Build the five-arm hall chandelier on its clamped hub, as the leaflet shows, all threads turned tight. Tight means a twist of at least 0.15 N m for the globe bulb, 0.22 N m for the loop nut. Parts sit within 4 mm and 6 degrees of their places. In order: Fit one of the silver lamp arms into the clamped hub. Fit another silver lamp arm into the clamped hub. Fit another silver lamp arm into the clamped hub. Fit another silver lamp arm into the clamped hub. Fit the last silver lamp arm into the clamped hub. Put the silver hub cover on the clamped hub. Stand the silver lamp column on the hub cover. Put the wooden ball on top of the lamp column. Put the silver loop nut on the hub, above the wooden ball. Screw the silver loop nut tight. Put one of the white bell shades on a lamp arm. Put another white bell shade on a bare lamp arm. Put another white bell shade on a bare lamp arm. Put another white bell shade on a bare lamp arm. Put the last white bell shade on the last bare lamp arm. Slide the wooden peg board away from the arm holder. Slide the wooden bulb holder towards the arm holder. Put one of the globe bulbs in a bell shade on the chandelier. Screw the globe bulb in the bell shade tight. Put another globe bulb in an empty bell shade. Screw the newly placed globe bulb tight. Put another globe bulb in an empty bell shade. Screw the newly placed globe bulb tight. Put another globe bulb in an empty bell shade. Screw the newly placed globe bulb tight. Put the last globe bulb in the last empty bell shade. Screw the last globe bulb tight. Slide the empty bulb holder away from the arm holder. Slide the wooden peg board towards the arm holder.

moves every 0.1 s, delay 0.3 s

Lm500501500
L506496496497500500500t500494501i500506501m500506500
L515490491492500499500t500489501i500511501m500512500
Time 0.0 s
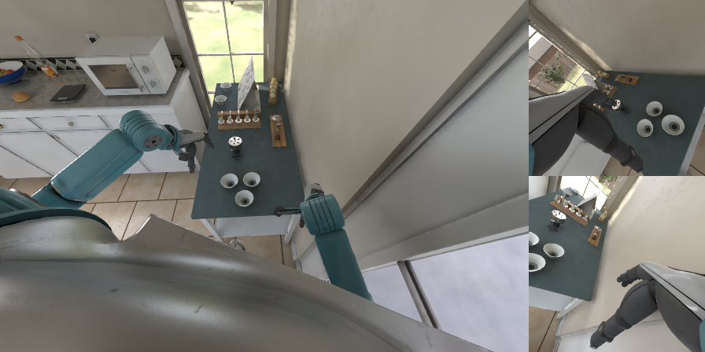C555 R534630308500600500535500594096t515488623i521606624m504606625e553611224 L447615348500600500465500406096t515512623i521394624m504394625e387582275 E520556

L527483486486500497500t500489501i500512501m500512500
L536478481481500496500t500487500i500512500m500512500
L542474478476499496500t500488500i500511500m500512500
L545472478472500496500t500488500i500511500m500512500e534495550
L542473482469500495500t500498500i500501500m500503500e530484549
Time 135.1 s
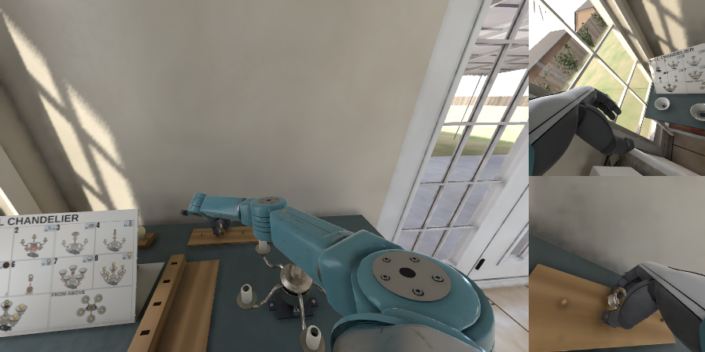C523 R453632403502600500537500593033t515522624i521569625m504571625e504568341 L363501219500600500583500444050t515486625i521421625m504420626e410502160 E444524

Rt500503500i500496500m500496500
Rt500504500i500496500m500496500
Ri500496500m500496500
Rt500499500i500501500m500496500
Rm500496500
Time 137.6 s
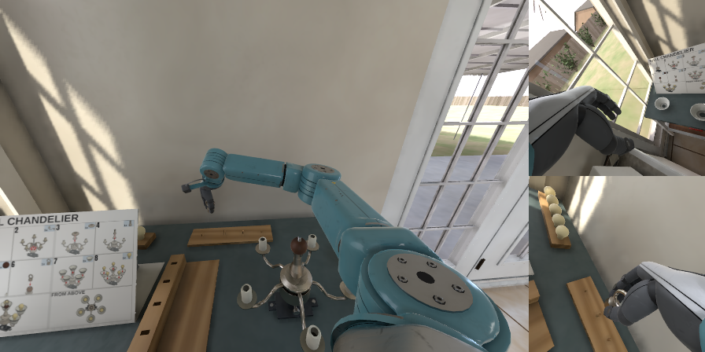C523 R451586382501600501440500580016t515529624i521559625m503561625e537549351 L363501219500600500583500444050t515486625i521421625m504420626e410502160 E444524

R499486492499487500500
R500494497499494500500
hold
hold
B500500499
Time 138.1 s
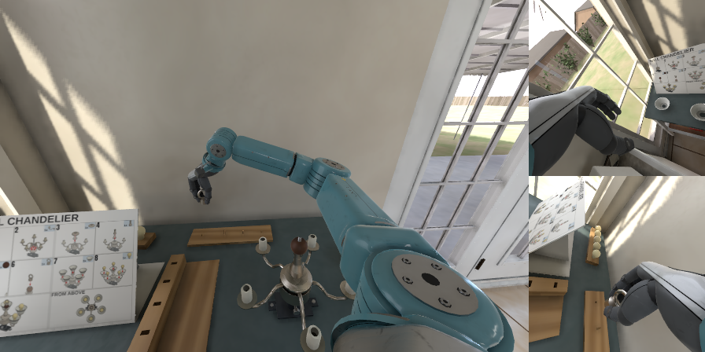C523 R450575375501600501415500553016t515529624i521559625m503561625e539547350 L363501219500600500583500444050t515486625i521421625m504420626e410502160 E444524

B500500493
B499501483
R500500500 B497502470
B496502458
B496502447
B496503439
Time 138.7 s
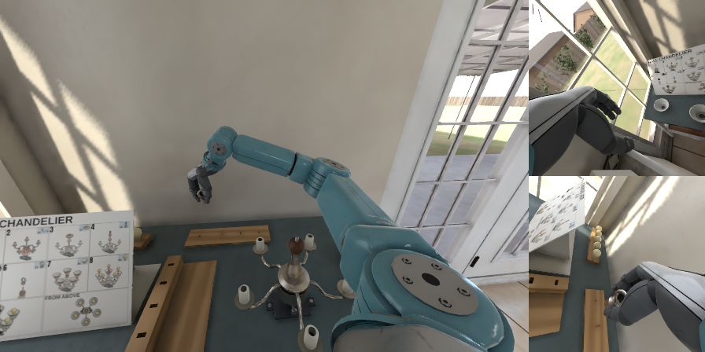C523 R450575375501600501415501553016t515529624i521559625m503561625e542547350 L363501219500600500583500444050t515486625i521421625m504420626e410502161 E444524

B495504432
B495504428
B495504426
B495503426
B495503427
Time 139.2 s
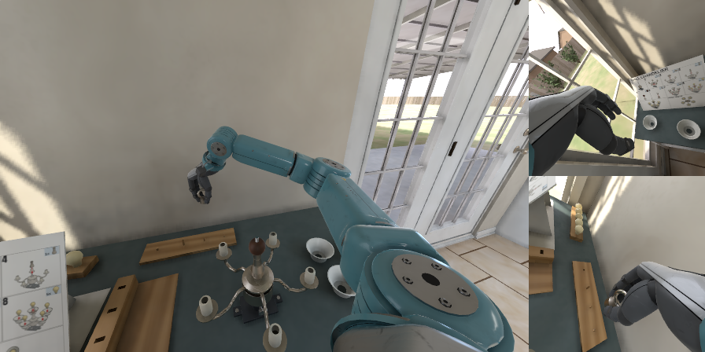C523 R450575375501600501415500553016t515529624i521559625m503561625e543547350 L363501219500600500583500444050t515486625i521421625m504420626e409502163 E444524

B495503431
B495503438
B496503447
B497503457
B498502468
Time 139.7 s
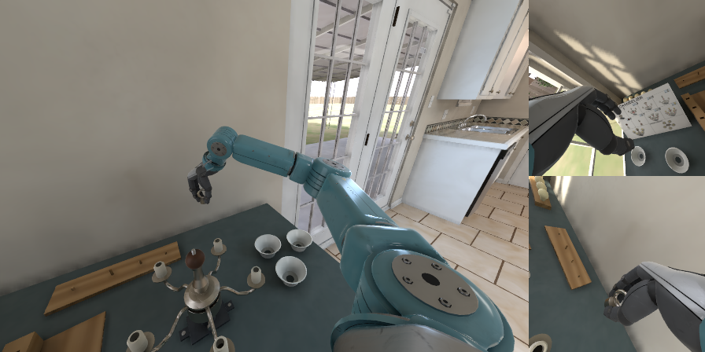C523 R450575375501600501415500553016t515529624i521559625m503561625e542547350 L363501219500600500583500444050t515486625i521421625m504420626e409502162 E444524

B499501480
B499500491
hold
hold
hold
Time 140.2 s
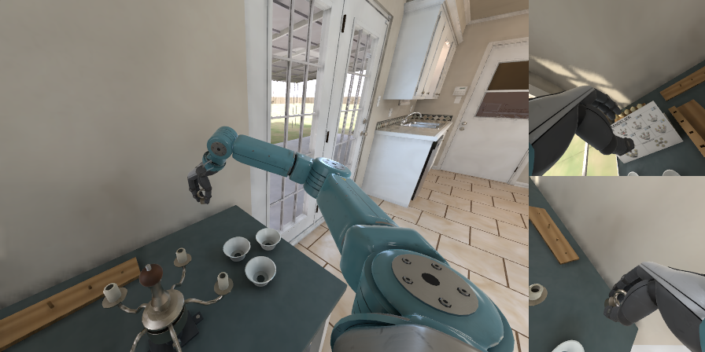C523 R450575375501600501415500553016t515529624i521559625m503561625e539547350 L363501219500600500583500444050t515486625i521421625m504420626e410502160 E444524

hold
hold
hold
E508501
E531503
E564505
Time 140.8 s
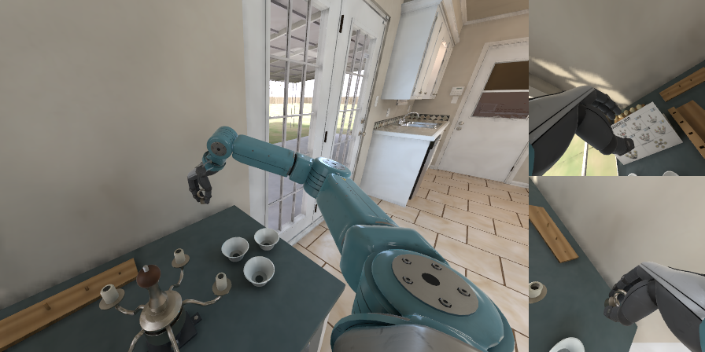C523 R450575375501600501415500553016t515529624i521559625m503561625e539547350 L363501219500600500583500444050t515486625i521421625m504420626e410502160 E444524

E596508
E617509
E623510
E612509
E585507
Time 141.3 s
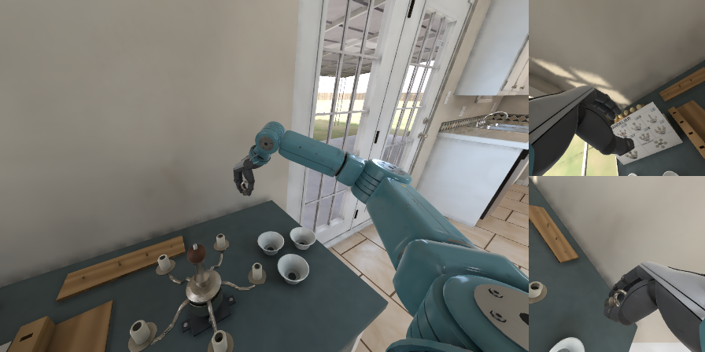C525 R505574383501600500439500579016t515529624i521559625m503561625e580546329 L369500267500600500558500418050t515486625i521421625m504420626e393501195 E464525

hold
hold
hold
hold
hold
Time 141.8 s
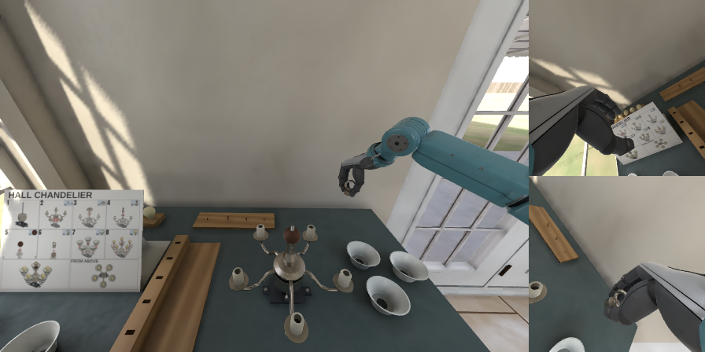C527 R570573367501600500477500597016t515529624i521559625m503561625e615545286 L398499318500600500518500402050t515486625i521421625m504420626e390500243 E489527

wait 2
R492498494500492500500
R484496487500484500500
R476494480500477500500m501493496
R471493476500472500500
R468492475499468500500
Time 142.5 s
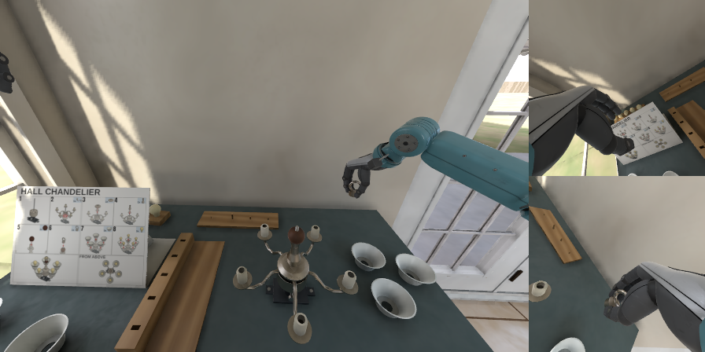C527 R567573364501600500467500594016t515529624i521559625m503561625e616545285 L399499319500600500518500402050t515486625i521421625m504420626e390500244 E489527

R467492474499467500500
R467491474499468501500
R467491474499468501500
R467492474500467500500e487497513
R467492474500467500500
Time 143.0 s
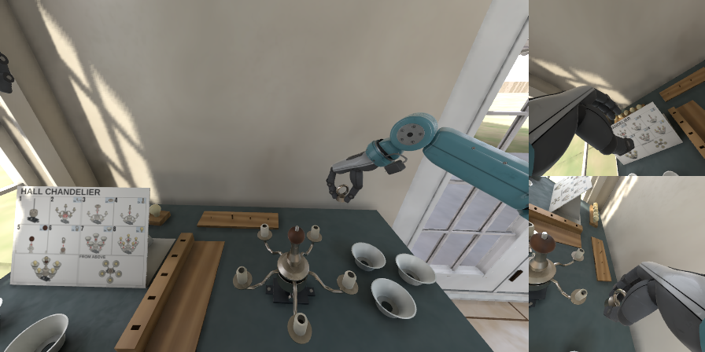C527 R551569351501600500422501563016t515529624i521559625m504561624e614546287 L399499319500600500518500402050t515486625i521421625m504420626e390500244 E489527

R467491474499468500500
R467492474499468500500
R467492474499468500500
R468492475499468501500
R471495477500471501500
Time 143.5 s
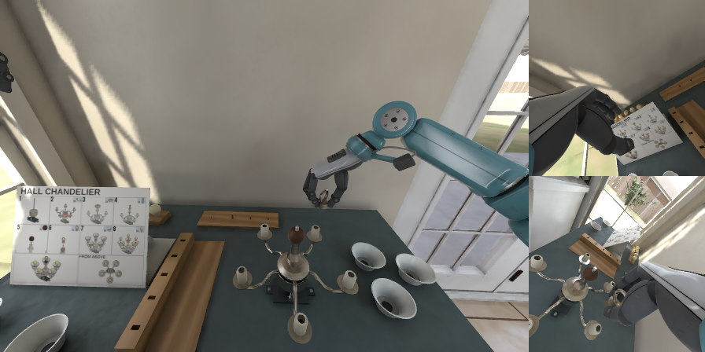C527 R533564337501600501400501508016t515529624i521559625m504561624e605545295 L399499319500600500518500402050t515486625i521421625m504420626e390500244 E489527

R476501480500476500500e478499512
R485511488500485500500e488502506
R494517496
R500514500t502517495m501494498
hold
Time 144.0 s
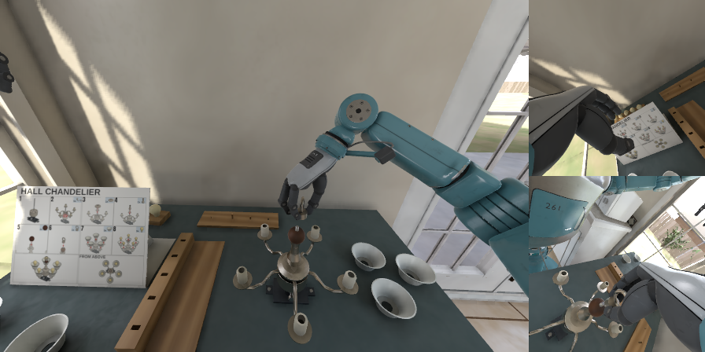C527 R520564326500600501407500462016t515529624i521559625m504561624e594545303 L399500319500600500518500402050t515486625i521421625m504420626e390500244 E489527

hold
hold
hold
hold
hold
R500502499501500501500
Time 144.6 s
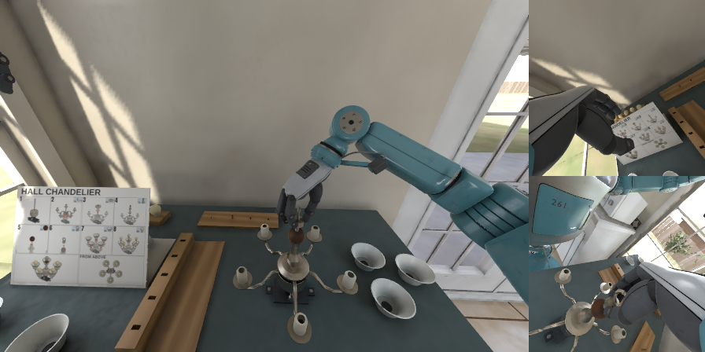C527 R519567326500600500408500462016t515529624i521559625m505561625e594547302 L399500319500600500518500402050t515486625i521421625m504420626e389500244 E489527

R500504498502500503500
R500506498
R500506499
R500506500
R500506500
hold
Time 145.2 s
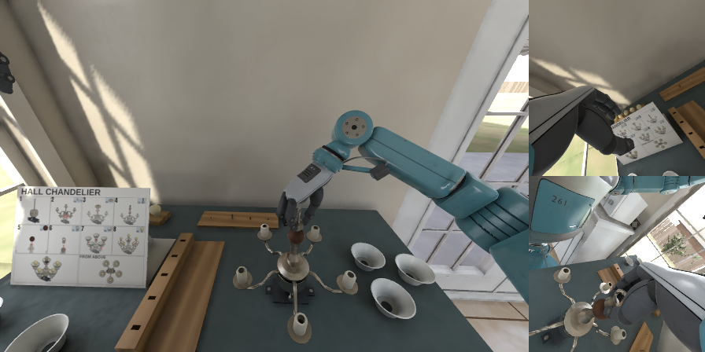C527 R519570326497600502408498462016t515529624i521559625m505561625e596549301 L399500319500600500518500402050t515486625i521421625m504420626e389500244 E489527

hold
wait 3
R500502501500523500500
R499502501500546499500
R499502501500556500500
R499502502500556500500
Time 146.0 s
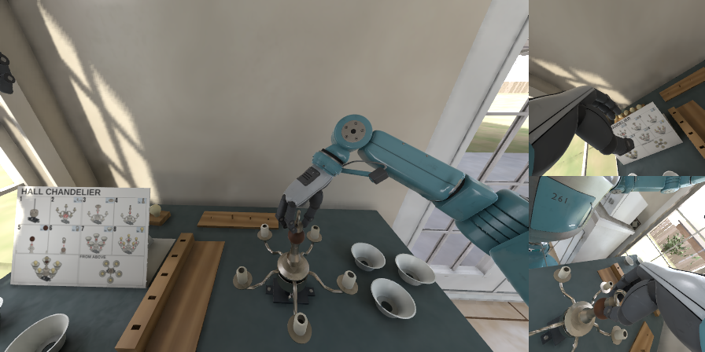C527 R519571326497600502406498465016t515529624i521559625m505561625e599549300 L399500319500600500518500402050t515486625i521421625m504420626e390500244 E489527

R500502502500556500500e509486494
R500502502500556501500
R500502502500556501500t504517495
R501502502500557500500
R501502503500559500500e460483522
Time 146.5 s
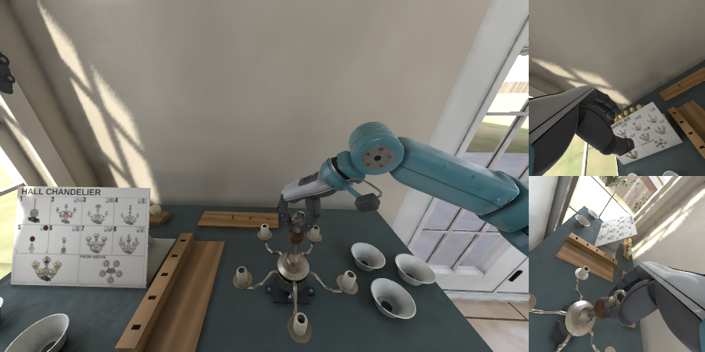C527 R519571326501600503419499558016t515529624i521559625m505561625e605543296 L399499319500600500518500402050t515486625i521421625m504420626e390500244 E489527

R501502502500558500500e456470518
R502501502501540499500
R501501501501517499500e485488504
hold
R501501500500501500500
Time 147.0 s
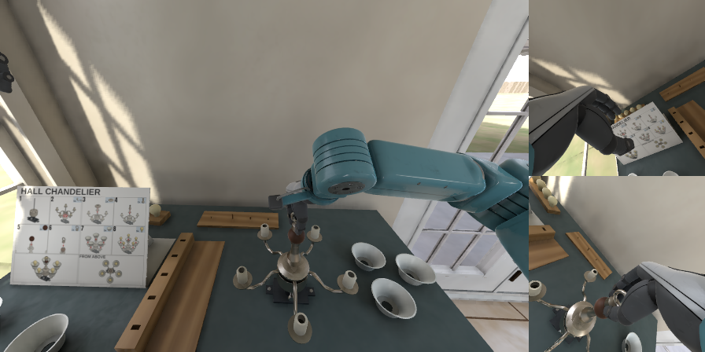C527 R519571327503600501505499600016t516529624i521559625m505561624e588533304 L399499319500600500518500402050t515486625i521421625m504420626e390500244 E489527

hold
hold
hold
Rt501511497i499494498m500497499e501497499
R501501501500501500500t500502500i500499500m500499500
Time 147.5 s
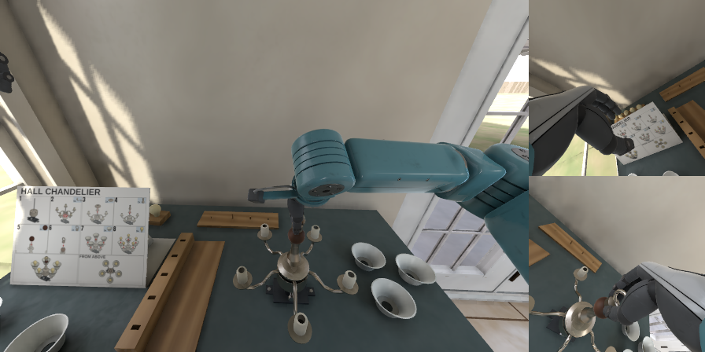C527 R519571327503600501513498599016t517528624i521559625m505561624e587532304 L399499319500600500518500402050t515486625i521421625m504420626e390500244 E489527

Rt500499500i500501500m500501500e499496499
R501501500500497499500t500499500i500502500m500502500e505493497
R500501500499477500500t500499500i500502500m500503500e523499490
R500500499498456501500t500498500i500503500m500503500
R501500498498445501500t499493500i500509500m500508500
R500500499498443500500t499492499i500510500m500508500
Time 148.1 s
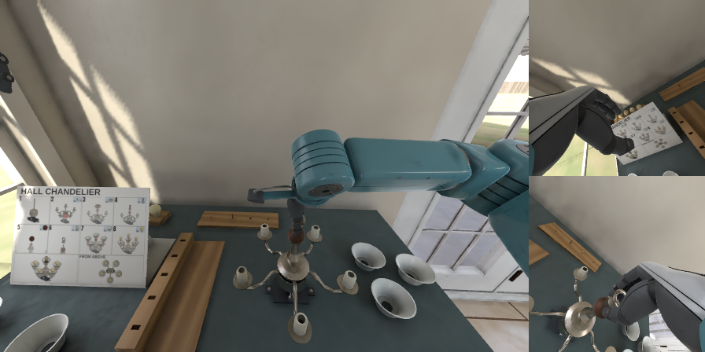C527 R519571327504600501508499600021t517526624i521561625m505562625e590530302 L399499319500600500518500402050t515486625i521421625m504420626e390500244 E489527

R499499499498444500500t499496500i500510500
R500498500498445500500t499500500i500504500
R501499500499445500500m499502500
R501499500499444499500
R500500500499443498500
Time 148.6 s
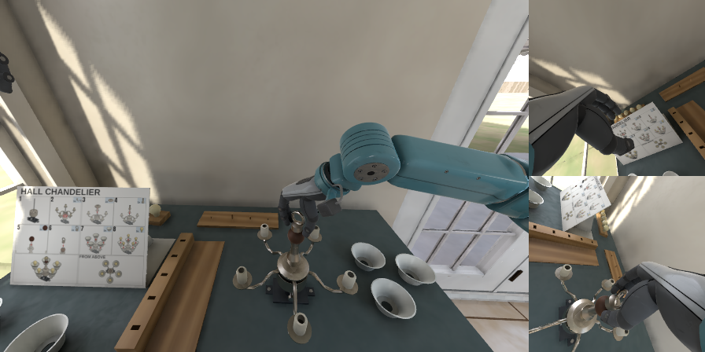C527 R519571326504600499417504555038t516520624i522573625m505571625e605539295 L399499319500600500518500402050t515486625i521421625m504420626e390500244 E489527

R500500500499443498500
R500500500500443498500e464501520
R501500500500443498500e460494519
R501499500501443499500
R500500500501446499500e459493514
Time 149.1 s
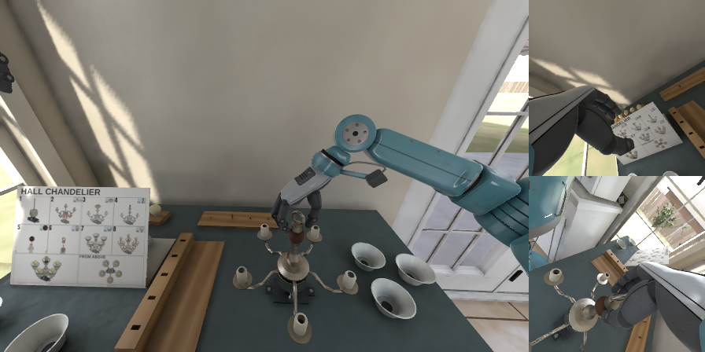C527 R519571326505600502406506467037t515521624i522573625m504573625e594543303 L399499319500600500518500402050t515486625i521421625m504420626e390500244 E489527

R500500500500464499500
R500500500500485499500
hold
R501500500
hold
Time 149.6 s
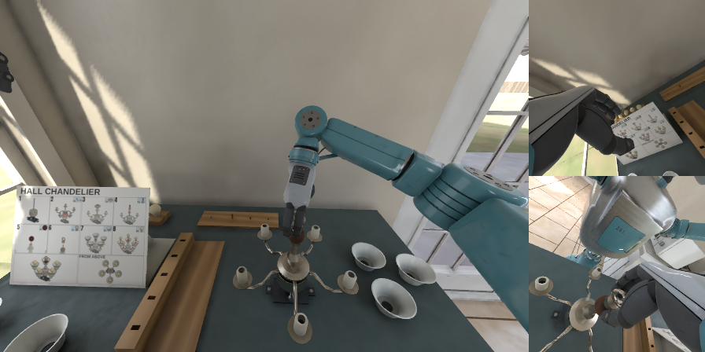C527 R519570326503600505461506408037t515521624i522573625m504573625e578540308 L399499319500600500518500402050t515486625i521421625m504420626e390500244 E489527

R500500500
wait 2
R500500500501501500500t500505500i500496500m500496500
R500499500
R500499500500501501500t500505500i500496500
Rt500504500i500496500m500496500
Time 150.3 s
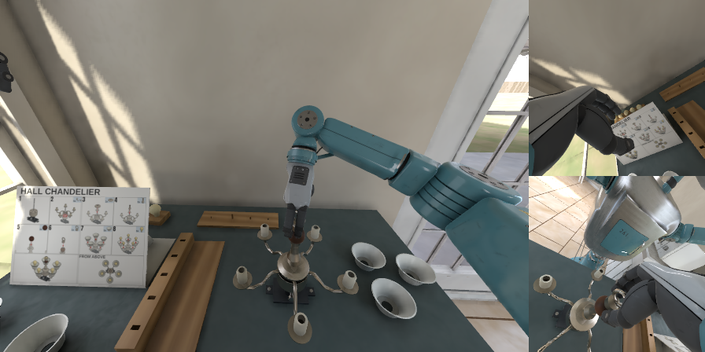C527 R519571326503600506462507408035t515521624i522572625m504572625e578540308 L399499319500600500518500402050t515486625i521421625m504420626e390500244 E489527

Rt500504500i500496500m500496500
Rt500504500i500496500
Rt500504500i500496500m500496500
R500500500500504500500t500499500i500496500m500496500
R500500500500524500500i500501500e519498494
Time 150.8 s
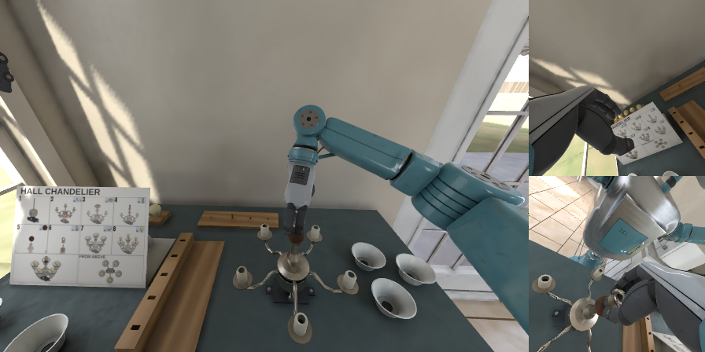C527 R519570326502600506461507408023t516528624i522566625m504566625e578541308 L399499319500600500518500402050t515486625i521421625m504420626e390500244 E489527

R499500500500545500500m500496501
R500500500500556500500m500496501
R500501500500560500500t500506499i499496500m500500499e542497481
R500500501500561500500t501513497i499491498m500497498
R500500501500560501500t501519495i499487497m501495497
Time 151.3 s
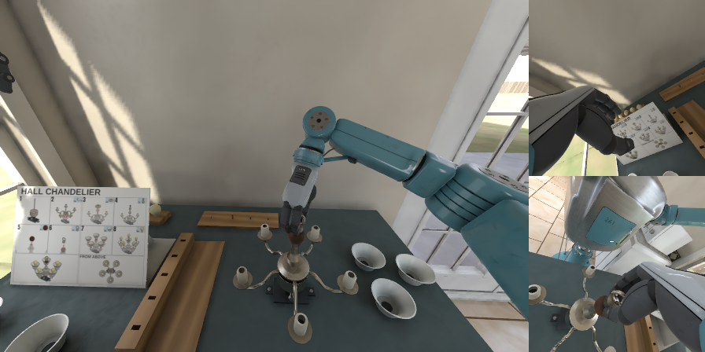C527 R519571326505600505426507433022t515527625i522566625m504562626e590541304 L399500319500600500518500402050t515486625i521421625m504420626e390500244 E489527

R500500500500559501500t502518495i499488496e525488482
R500499500501558501500i499487496m500494498
R499499500500557501500t504517495
R500499501500557501500
R500499501500558500500e481479508
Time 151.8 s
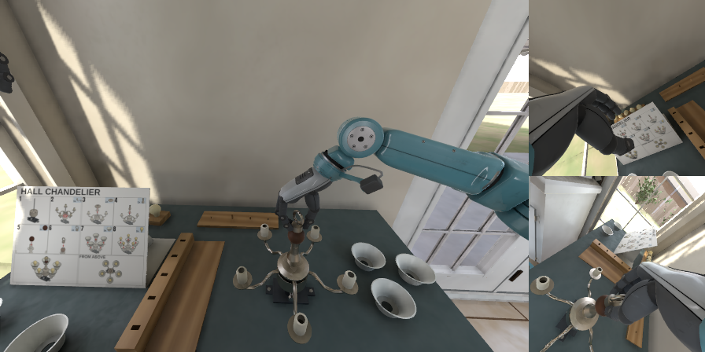C527 R519571326507600497406508534017t513531624i521563625m504562625e604535295 L399499319500600500518500402050t515486625i521421625m504420626e390500244 E489527

R500499501500560500500
R500499501501561500500
R500499501501560499500e455479516
R500500500500560499500e451465508
R500500500500560499500t505518494e450451497
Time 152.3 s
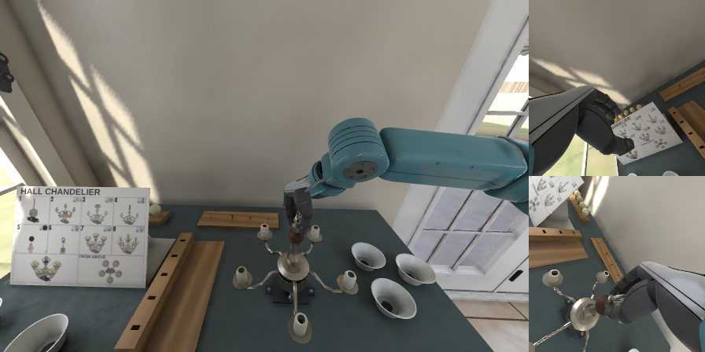C527 R519571327500600492483508598017t514530624i521563625m503561625e594526299 L399499319500600500518500402050t515486625i521421625m504420626e390500244 E489527

R501500500500561499500e448449489
R501499500500561499500e450458486
R501499500500561500500e453472488
R501499500500559500500e461487494
R501499500500541500500
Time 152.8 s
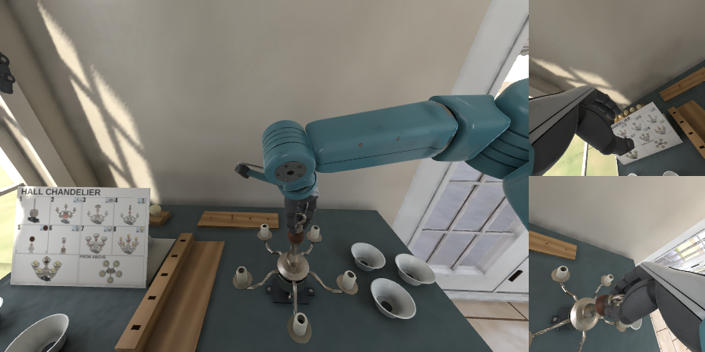C527 R519571327494600496585507552017t515530624i521563625m503561625e569505298 L399500319500600500518500402050t515486625i521421625m504420626e390500244 E489527

R500499501500518500500m501496499
hold
hold
hold
Rt503511497i500492498m500497499
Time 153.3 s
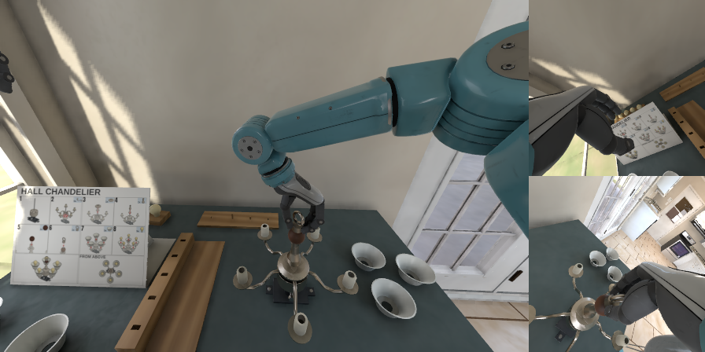C527 R519571327493600501600507495017t514530624i521563625m504561625e558502297 L399499319500600500518500402050t515486625i521421625m504420626e390500244 E489527

R501499501500500500500t500502500i500499500m500499500
Rt500499500i500501500m500501500
R500499501500496500500t500499500i500502500m500502500
R500500501499476500500t501499500i500502500m500503500
R499500501499454500500t501498500i500503500m500503500
R499500500500443500500t501493500i500507500m500510500e530493493
R499500500500441500500t500492500
R499500500500441500500t500495500
